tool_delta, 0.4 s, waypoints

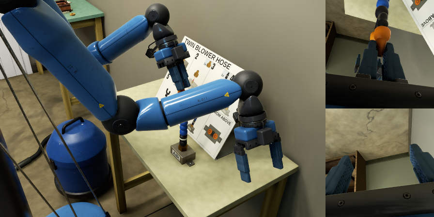R 249 595 593, 20 89 -41, 90 0 44, 94. L 57 497 863, 35 83 -44, 79 0 61, 14. Camera 779, -1 56 83, 100 1 0

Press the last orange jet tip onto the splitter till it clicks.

R500500500 L512500522500500500486
